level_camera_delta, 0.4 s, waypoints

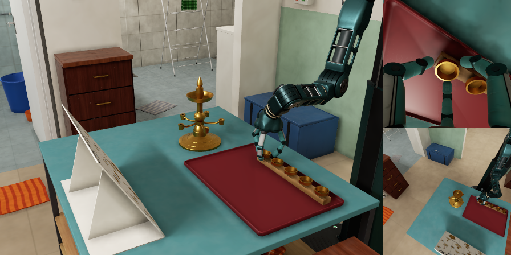R 252 635 1223, -5 100 0, 50 2 -87, 52, tips 0 -34 152, 30 17 153, -30 17 153. Base. Camera 677, 0 40 92, 100 1 0

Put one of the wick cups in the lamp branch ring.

R500500500501501501489t500505500i495497500m505497500 B500500500
